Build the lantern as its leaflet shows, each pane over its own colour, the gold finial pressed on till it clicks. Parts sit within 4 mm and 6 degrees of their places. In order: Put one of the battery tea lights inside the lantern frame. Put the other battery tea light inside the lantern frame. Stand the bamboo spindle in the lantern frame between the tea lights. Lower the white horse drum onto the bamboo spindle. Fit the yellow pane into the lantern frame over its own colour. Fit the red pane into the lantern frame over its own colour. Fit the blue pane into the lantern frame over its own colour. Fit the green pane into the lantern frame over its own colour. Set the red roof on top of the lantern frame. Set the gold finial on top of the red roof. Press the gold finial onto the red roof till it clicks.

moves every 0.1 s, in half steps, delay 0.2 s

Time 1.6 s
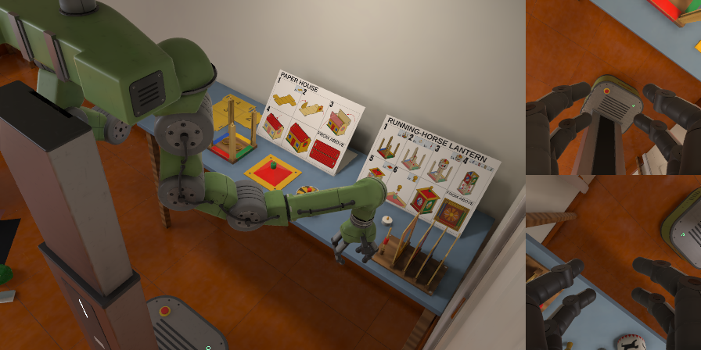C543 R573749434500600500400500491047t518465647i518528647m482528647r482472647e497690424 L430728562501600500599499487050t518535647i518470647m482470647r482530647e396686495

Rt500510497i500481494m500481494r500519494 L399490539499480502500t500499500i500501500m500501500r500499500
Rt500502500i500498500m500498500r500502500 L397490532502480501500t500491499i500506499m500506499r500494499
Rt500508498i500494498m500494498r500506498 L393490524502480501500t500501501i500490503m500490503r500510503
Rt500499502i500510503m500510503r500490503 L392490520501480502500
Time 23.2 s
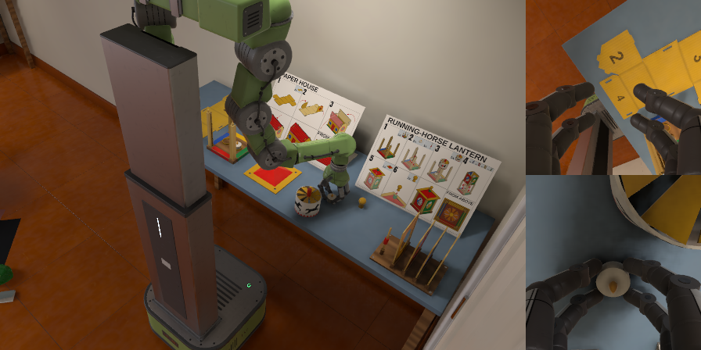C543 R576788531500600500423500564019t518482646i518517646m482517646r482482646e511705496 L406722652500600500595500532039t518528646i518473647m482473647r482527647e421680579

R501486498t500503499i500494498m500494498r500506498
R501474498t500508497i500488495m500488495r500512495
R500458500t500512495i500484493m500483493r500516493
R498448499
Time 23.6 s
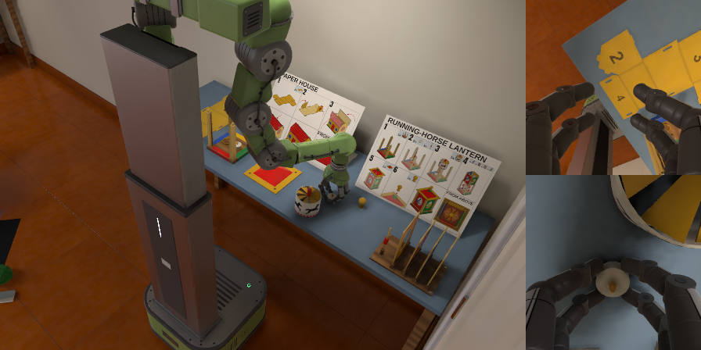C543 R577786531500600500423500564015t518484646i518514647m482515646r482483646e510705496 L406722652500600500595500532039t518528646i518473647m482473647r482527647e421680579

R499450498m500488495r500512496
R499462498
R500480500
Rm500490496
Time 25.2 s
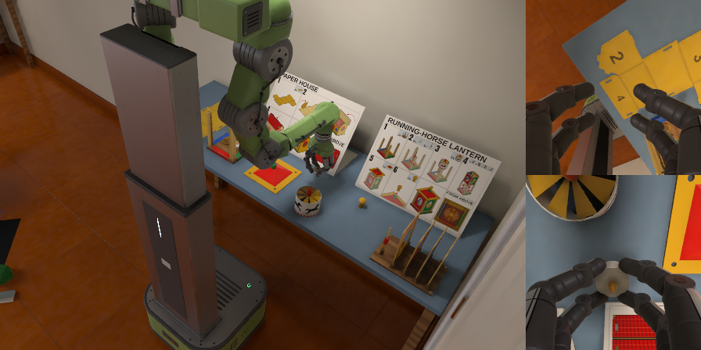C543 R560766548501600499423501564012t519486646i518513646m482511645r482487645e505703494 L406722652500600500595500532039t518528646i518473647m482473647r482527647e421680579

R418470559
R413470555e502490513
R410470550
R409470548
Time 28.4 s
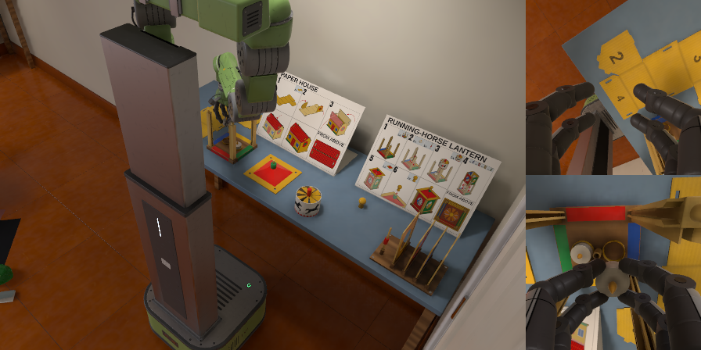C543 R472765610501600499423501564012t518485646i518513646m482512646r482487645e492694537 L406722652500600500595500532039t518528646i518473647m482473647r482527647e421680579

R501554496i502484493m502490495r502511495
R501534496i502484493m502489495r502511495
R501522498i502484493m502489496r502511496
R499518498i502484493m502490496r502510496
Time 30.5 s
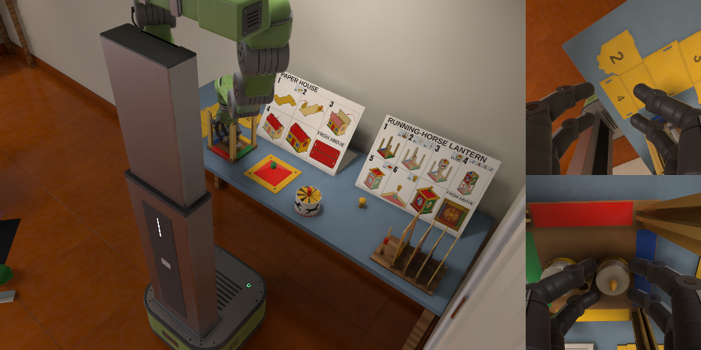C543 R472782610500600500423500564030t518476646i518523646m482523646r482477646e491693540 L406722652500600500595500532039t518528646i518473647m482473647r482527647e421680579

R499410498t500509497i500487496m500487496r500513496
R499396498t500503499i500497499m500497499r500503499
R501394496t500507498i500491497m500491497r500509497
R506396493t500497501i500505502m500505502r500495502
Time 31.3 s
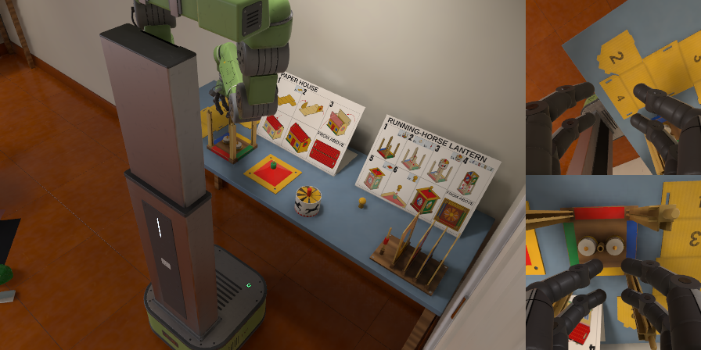C543 R474746609500600501424499565020t518481646i518517645m482518645r482482646e493693534 L406722652500600500595500532039t518528646i518473647m482473647r482527647e421680579

R586480442498524499500
R593496440498526499500
R594506442499526498500
R596508445499524498500
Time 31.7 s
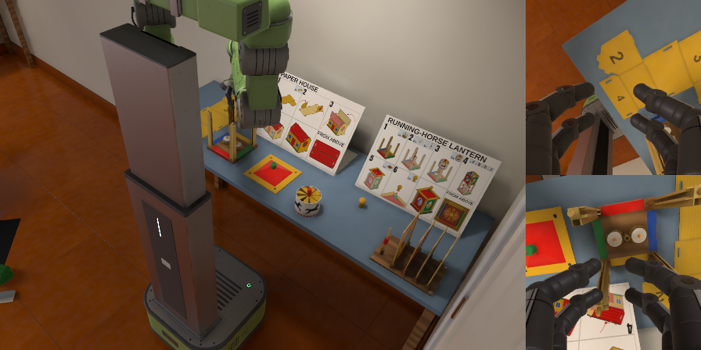C543 R488737599499600501434499575023t518480647i518520646m482520646r482480646e500693524 L406722652500600500595500532039t518528646i518473647m482473647r482527647e421680579

R597508447498522499500
R600508450498522499500
R600510450499522498500
R601510449499520498500
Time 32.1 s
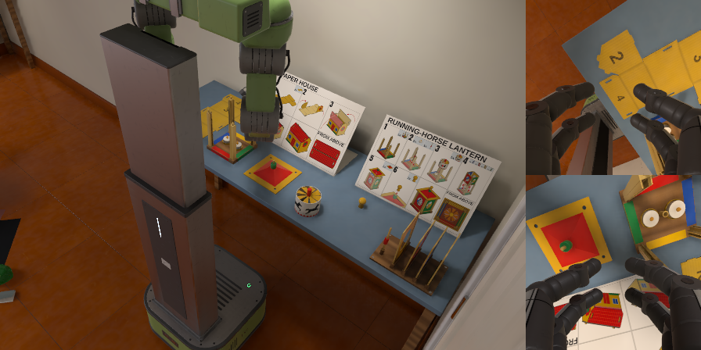C543 R509738588499600501449499586023t518480647i518520646m482520646r482480646e505696513 L406722652500600500595500532039t518528646i518473647m482473647r482527647e421680579

R599508448499518498500
R599506448499518498500
R598506445499518498500
R596506443499516498500
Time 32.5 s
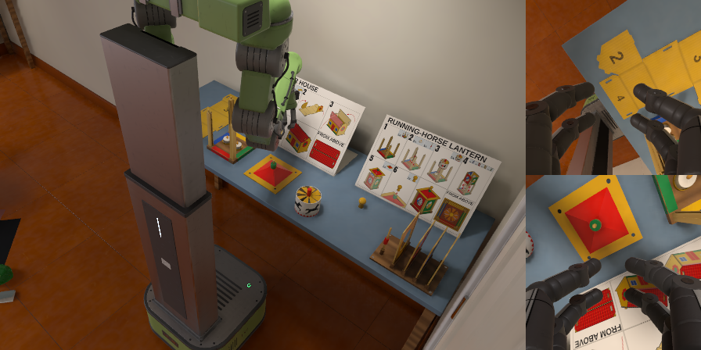C543 R533740576499600501464499593023t518480647i518520646m482520646r482480646e509698505 L406722652500600500595500532039t518528646i518473647m482473647r482527647e421680579

R593506438498516499500
R589506432498516499500
R584506429501514498500
R578506425501514498500e506494487
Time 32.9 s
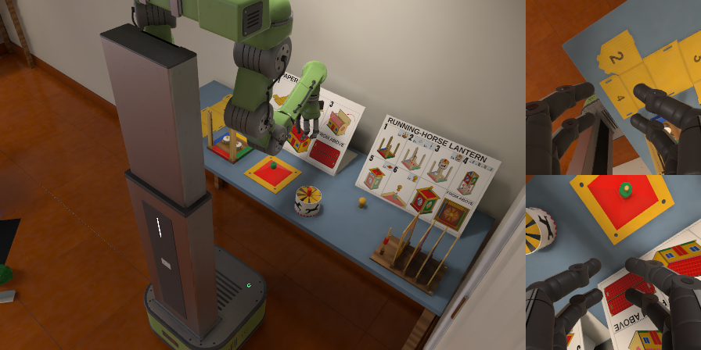C543 R554741563499600500476499597023t518480647i518520646m482520646r482480646e511698502 L406722652500600500595500532039t518528646i518473647m482473647r482527647e421680579

R574504420499514498500
R567506414499514498500
R564506411498514499500
R559506407498514499500
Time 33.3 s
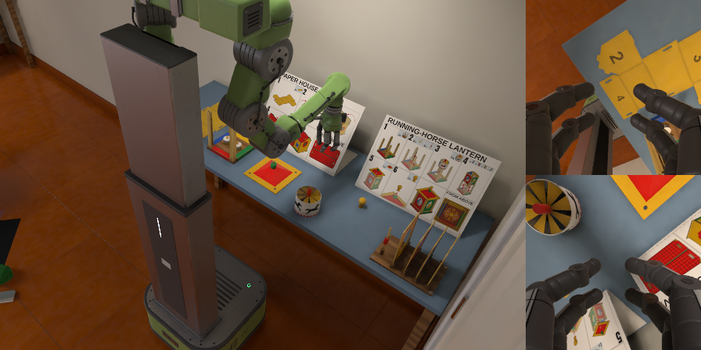C543 R570742547500600501487499599023t518480647i518520646m482520646r482480646e512697499 L406722652500600500595500532039t518528646i518473647m482473647r482527647e421680579

R554506403499516498500
R549506400498516499500
R545506397498518499500
R541508395498518499500
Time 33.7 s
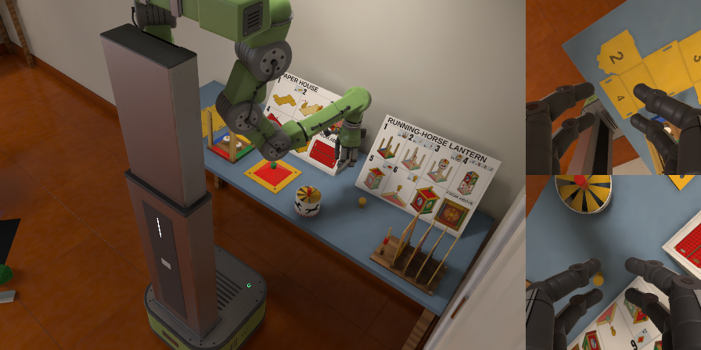C543 R582743530500600501496499600023t518480647i518520646m482520646r482480646e513697497 L406722652500600500595500532039t518528646i518473647m482473647r482527647e421680579

R540508395498518499500
R538508394498520499500
R540508395498522499500
R540510395498524499500
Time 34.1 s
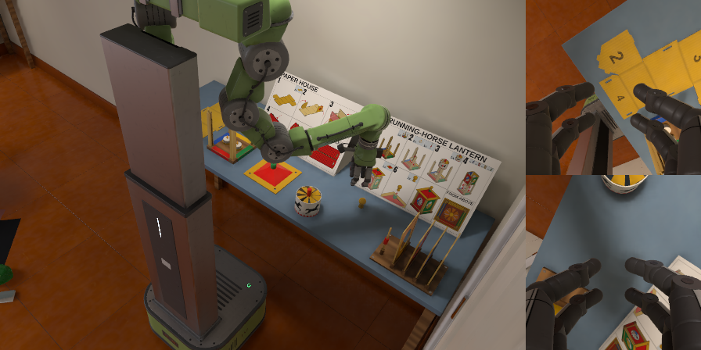C543 R591745507500600501510499600023t518480647i518520646m482520646r482480646e517697495 L406722652500600500595500532039t518528646i518473647m482473647r482527647e421680579

R541508397496526499500
R542508402498526499500
R541508410498524499500
R531506432498518499500
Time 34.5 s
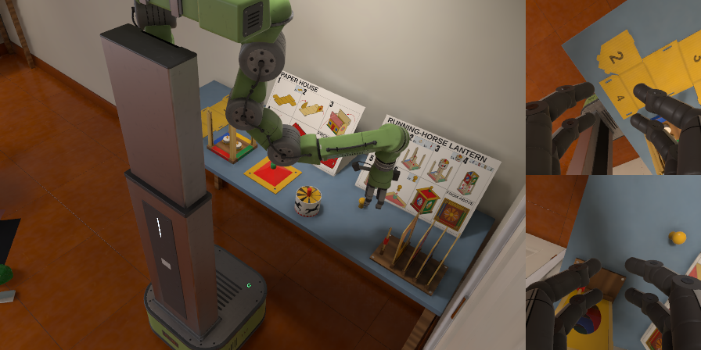C543 R600746485500600501527499596023t518480647i518520646m482520646r482480646e524696491 L406722652500600500595500532039t518528646i518473647m482473647r482527647e421680579

R519504456498512499500
R509500478
R502498492499502498500
hold
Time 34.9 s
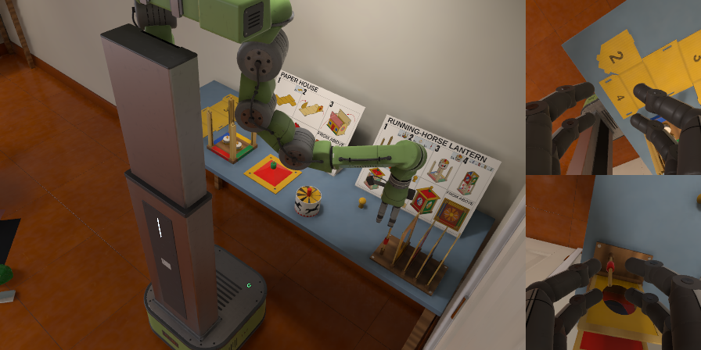C543 R607748470499600501541500591023t518480647i518520646m482520646r482480646e532695487 L406722652500600500595500532039t518528646i518473647m482473647r482527647e421680579

hold
hold
hold
hold
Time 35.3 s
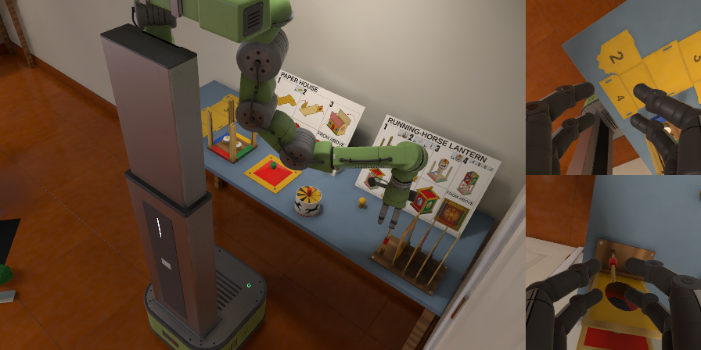C543 R607748470500600500541500591023t518480647i518520646m482520646r482480646e533695486 L406722652500600500595500532039t518528646i518473647m482473647r482527647e421680579

R496500499
hold
hold
hold
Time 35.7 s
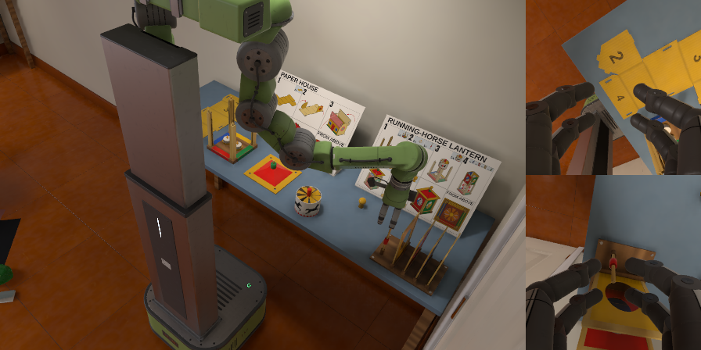C543 R607748470500600500541500591023t518480647i518520646m482520646r482480646e532695486 L406722652500600500595500532039t518528646i518473647m482473647r482527647e421680579

R499512498
R501528498
R501542498
R501552498
R501556498
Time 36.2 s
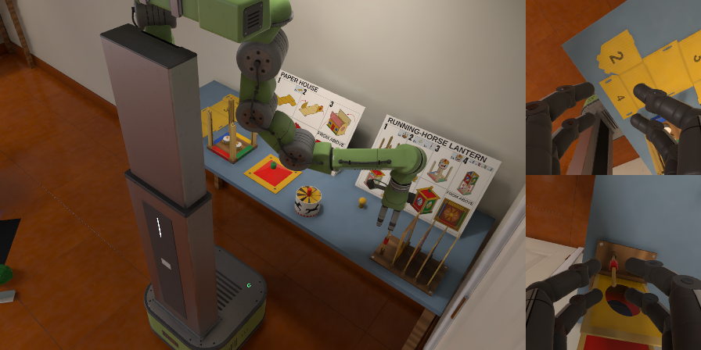C543 R607751470500600500541500591023t518480647i518520646m482520646r482480646e532696486 L406722652500600500595500532039t518528646i518473647m482473647r482527647e421680579

R499556498
R499550498
R498546499
R498534499
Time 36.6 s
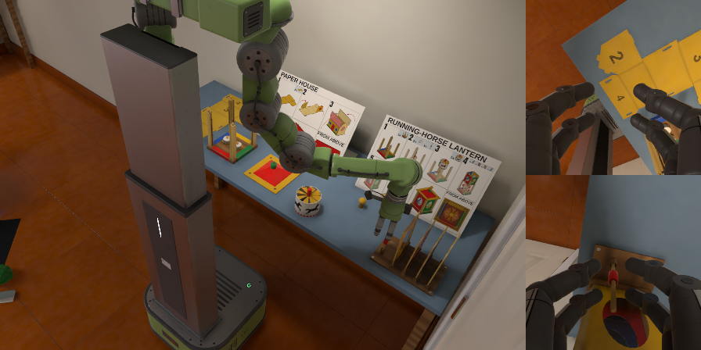C543 R608763469500600500541500591023t518480647i518520646m482520646r482480646e533698486 L406722652500600500595500532039t518528646i518473647m482473647r482527647e421680579

R496522499
R498510499
hold
hold
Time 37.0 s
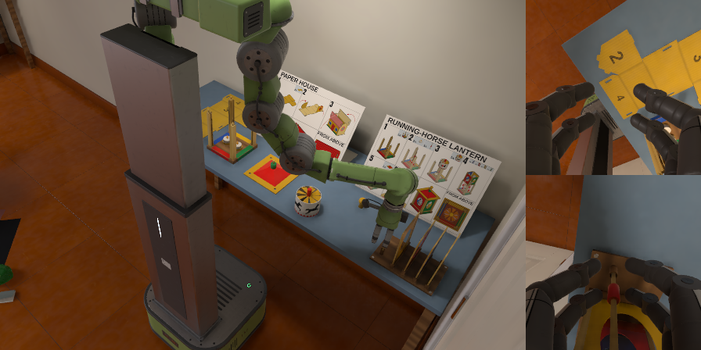C543 R607772469500600500541500591023t518480647i518520646m482520646r482480646e533700486 L406722652500600500595500532039t518528646i518473647m482473647r482527647e421680579

R499498498t500504499i500498500m500498500r500502500
Rt500506499i500496500m500496500r500504500
Rr500505500
Rt500504500i500496500m500496500r500505500
Rt500504500i500496500m500496500r500505500
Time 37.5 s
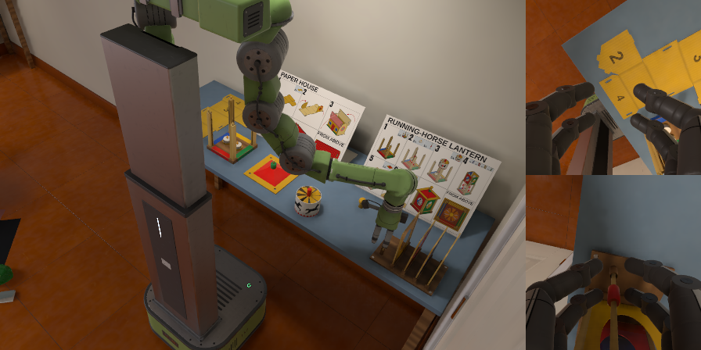C543 R607772469500600500541500591017t518485646i518518646m482518646r482482646e533700486 L406722652500600500595500532039t518528646i518473647m482473647r482527647e421680579

Ri500496500m500496500r500505500
Rt500504500i500496500m500496500r500505500
Rt500504500i500496500m500501500r500499500
Ri500496501m500501500r500499500
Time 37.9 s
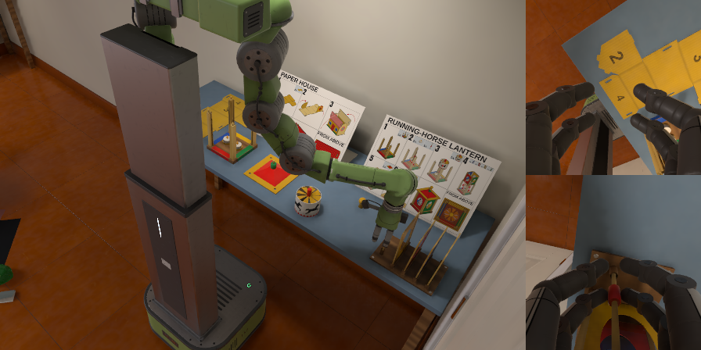C543 R607772469500600500541500591009t518489646i518514646m482515647r482487647e533700486 L406722652500600500595500532039t518528646i518473647m482473647r482527647e421680579

Rt500504500i500496500
Rt500504501i500495500
Ri500494500
R498496499t500502499i500494498m500493498r500507498
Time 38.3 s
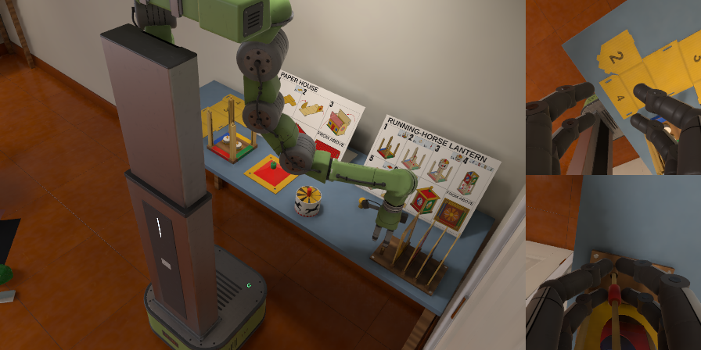C543 R607772469500600500541500591000t518494646i518509647m482516647r482486647e533700486 L406722652500600500595500532039t518528646i518473647m482473647r482527647e421680579

R498486499t500504498i500493497m500491498r500509498
R499474498i500493497
R499458498
R498448499
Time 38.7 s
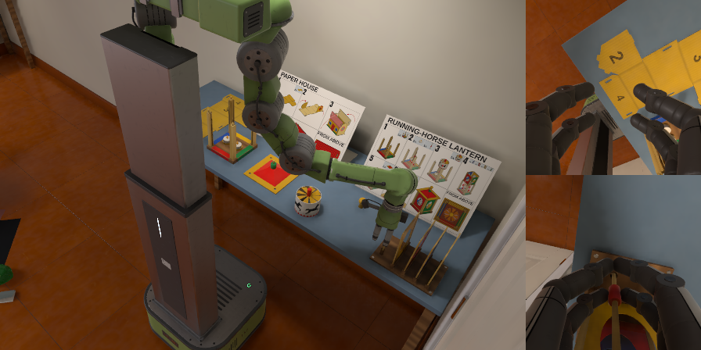C543 R607770469500600500541500591000t518494647i518507647m482514647r482488647e532699486 L406722652500600500595500532039t518528646i518473647m482473647r482527647e421680579

R498450499
R498462499t500503498i500494497
R498478499
Ri500495497
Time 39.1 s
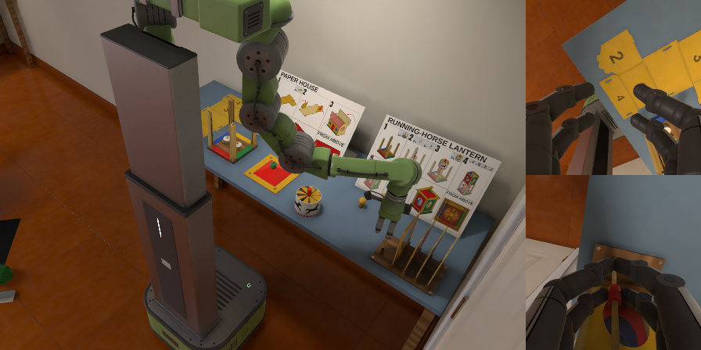C543 R607760469501600500541500591000t518495647i518507647m482514647r482488647e532698486 L406722652500600500595500532039t518528646i518473647m482473647r482527647e421680579

Ri500495498
hold
R498498499i500495498
R494486507500498500500
R489476517500494500500
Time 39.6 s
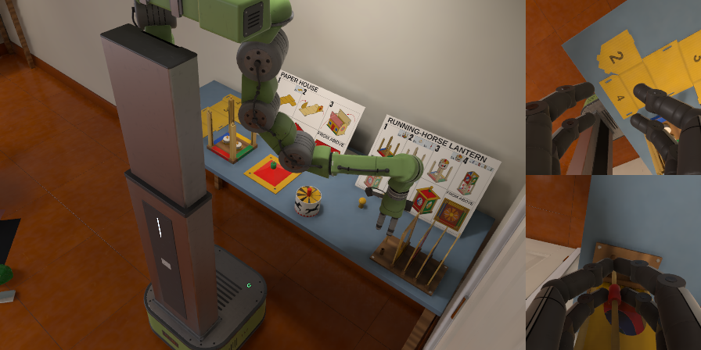C543 R607758469500600500541500591000t518494646i518507647m482514647r482488647e532698486 L406722652500600500595500532039t518528646i518473647m482473647r482527647e421680579

R473476542500486500500
R461480568500480500500t500503498
R454484586500476500500i500496498
R453488595502474501500
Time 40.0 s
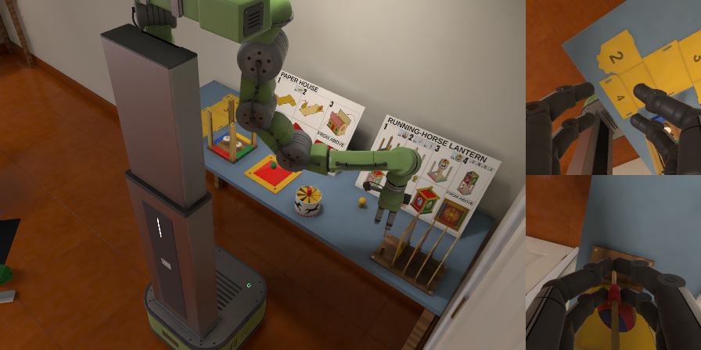C543 R604754476500600500534500594000t518494646i518507647m482514647r482488647e526698490 L406722652500600500595500532039t518528646i518473647m482473647r482527647e421680579

R454490599501474502500t500502499
R456490600501476502500e464494514
R458492598502476501500
R458494598502478501500
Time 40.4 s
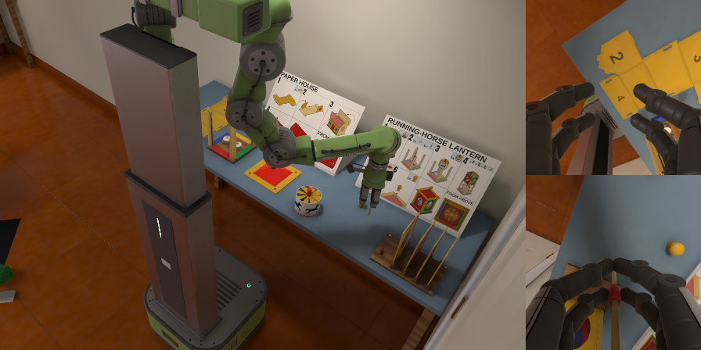C543 R595751495500600500518500598000t518494646i518507646m482514647r482488647e518699493 L406722652500600500595500532039t518528646i518473647m482473647r482527647e421680579

R458492600502480501500
R458492600502482501500
R455494597502482501500
R451494596502484501500
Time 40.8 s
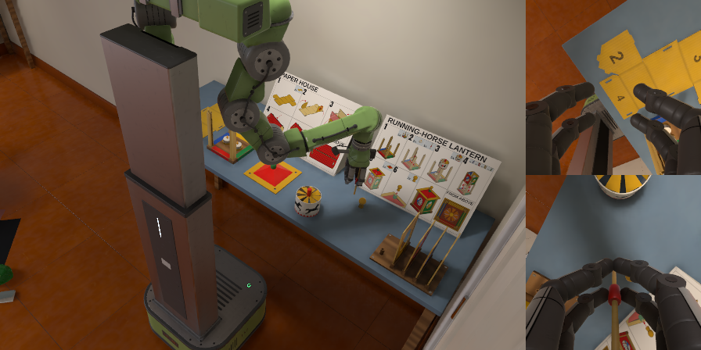C543 R584749520500600499499501600000t518494646i518507646m482514647r482488647e512699496 L406722652500600500595500532039t518528646i518473647m482473647r482527647e421680579

R446494592504484501500
R441492587504484501500
R434492583502486501500
R430494581502486501500
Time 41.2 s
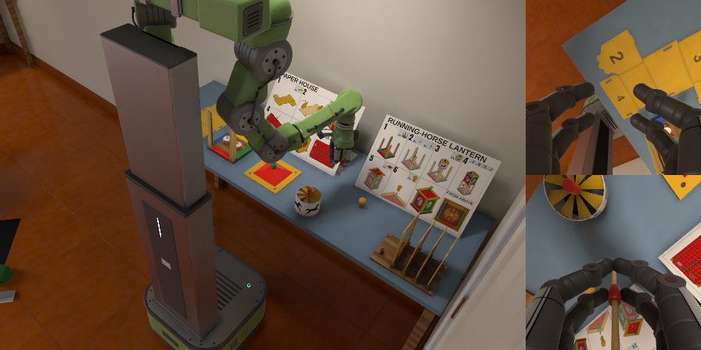C543 R575748539500600500488500599000t518494646i518507646m482514647r482488647e511699497 L406722652500600500595500532039t518528646i518473647m482473647r482527647e421680579

R425494578502486501500
R418494572501486502500
R414494564501486502500
R411494559502484501500
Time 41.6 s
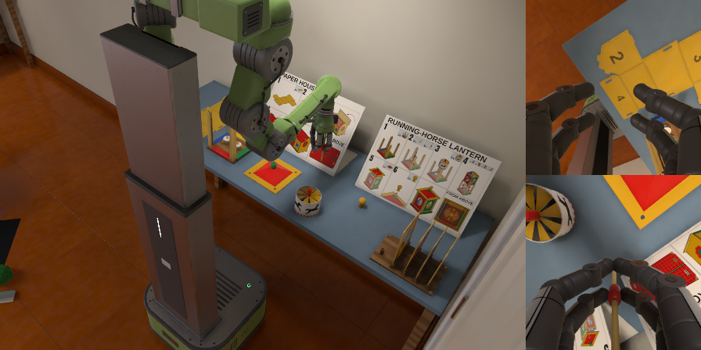C543 R557747559501600500476501597000t518494646i518507646m482514647r482488647e510699500 L406722652500600500595500532039t518528646i518473647m482473647r482527647e421680579

R409494554504484501500
R404492549503484503500
R401492546501482502500
R400492543501482502500
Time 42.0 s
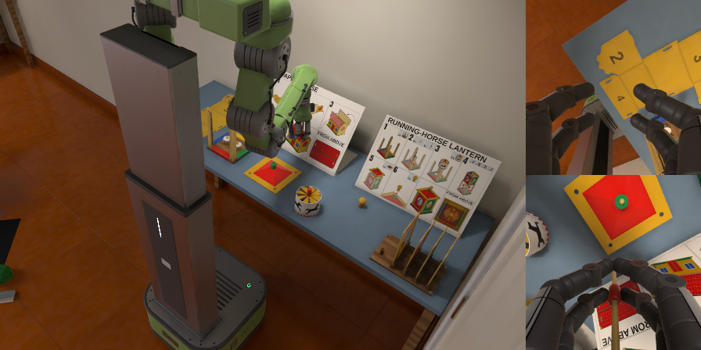C543 R540746571501600500466500594000t518494646i518507646m482514647r482488647e508699502 L406722652500600500595500532039t518528646i518473647m482473647r482527647e421680579

R400492541501480502500
R399492539501478502500
R398490541502478501500
R400490541500476500500i500497498
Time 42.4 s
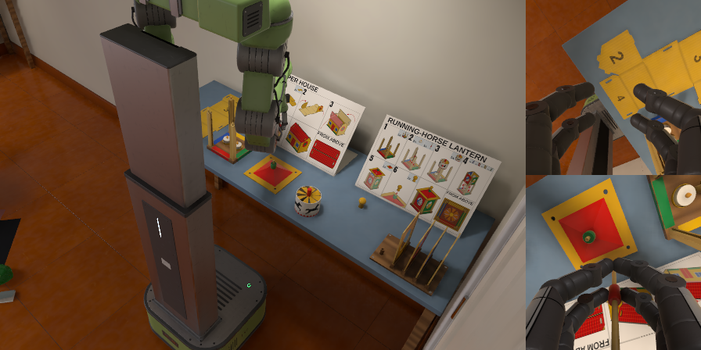C543 R515744582501600500451500587000t518494646i518507646m482514647r482488647e506699508 L406722652500600500595500532039t518528646i518473647m482473647r482527647e421680579

R401490544501476502500
R403488546501474502500
R409488548501474502500e471476556
R415488546501474502500
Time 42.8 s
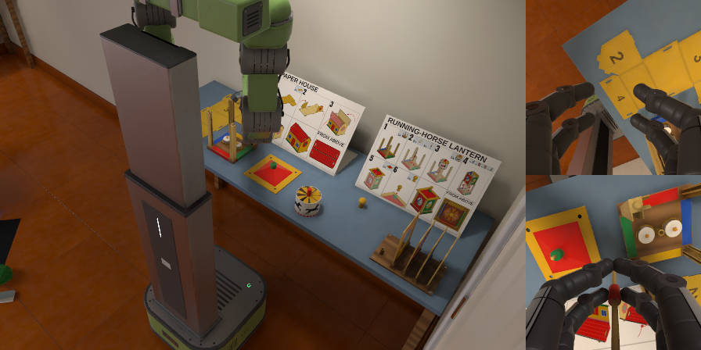C543 R493742591501600501436500577000t518494646i518507646m482514647r482488647e501697518 L406722652500600500595500532039t518528646i518473647m482473647r482527647e421680579

R435490535502480501500
R460492524502488501500
R482496511501494502500
R496498501
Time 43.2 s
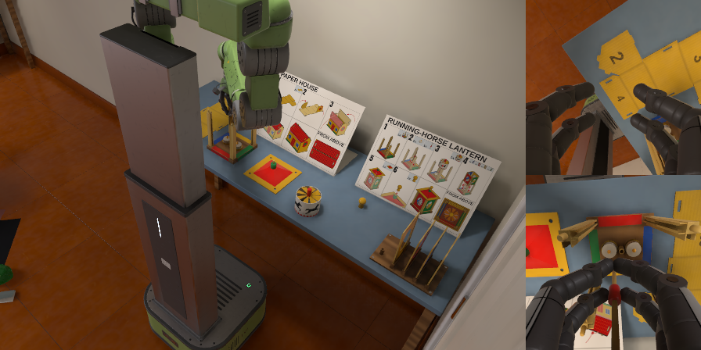C543 R477740600501600500425500566000t518494646i518507646m482514647r482488647e496693526 L406722652500600500595500532039t518528646i518473647m482473647r482527647e421680579

R501498498
hold
hold
R501514498
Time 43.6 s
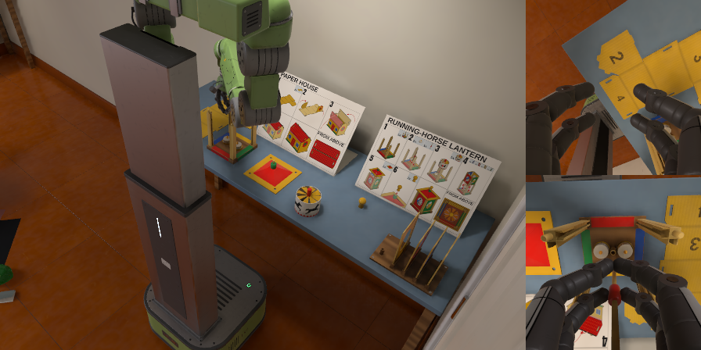C543 R475740601500600501423499564000t518494646i518507646m482514647r482488647e495692528 L406722652500600500595500532039t518528646i518473647m482473647r482527647e421680579

R501532498i500496499
R503554497
R503572497501500498500
R501574496
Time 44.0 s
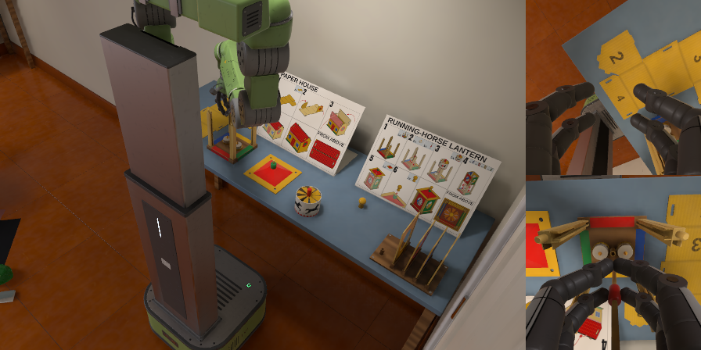C543 R475743602500600501423499564000t518494646i518507646m482514647r482488647e495694528 L406722652500600500595500532039t518528646i518473647m482473647r482527647e421680579

R501566496
R501544498
R501528496
R501518496
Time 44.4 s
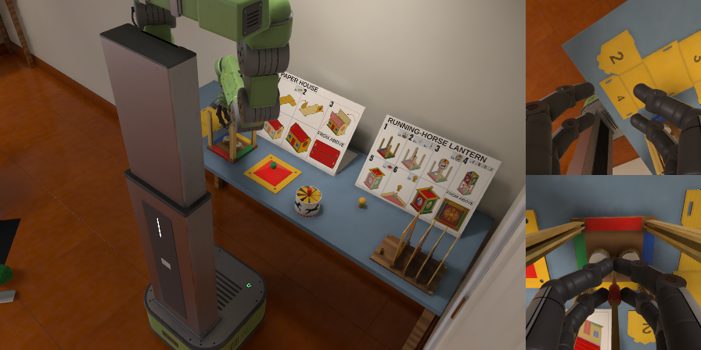C543 R475760602501600500423501564000t518494646i518507646m482514647r482488647e495697527 L406722652500600500595500532039t518528646i518473647m482473647r482527647e421680579

R501514498
hold
hold
hold
